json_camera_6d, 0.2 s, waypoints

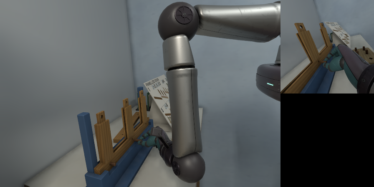R 6 180 581, -70 37 61, 37 -54 75, 0, tips 15 36 125, 16 56 126, 7 45 65, -10 43 57, -22 42 52. Base. Camera 377, -9 -97 -21
{"arm": {"position": [0.006, 0.180, 0.581], "rotation": [-0.608, -0.754, -0.249, 0.368, -0.544, 0.754], "gripper": 0.000, "thumb": [0.015, 0.036, 0.125], "index": [0.016, 0.056, 0.126], "middle": [0.007, 0.045, 0.065], "ring": [-0.010, 0.043, 0.057], "little": [-0.022, 0.042, 0.052]}, "base": [0.000, 0.000, 0.000]}

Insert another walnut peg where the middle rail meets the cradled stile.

{"arm": {"position": [0.001, 0.179, 0.584], "rotation": [-0.619, -0.747, -0.241, 0.355, -0.540, 0.763], "gripper": 0.000, "thumb": [0.016, 0.046, 0.122], "index": [0.017, 0.047, 0.123], "middle": [0.007, 0.045, 0.065], "ring": [-0.010, 0.043, 0.057], "little": [-0.022, 0.042, 0.052]}, "base": [0.000, 0.000, 0.000]}
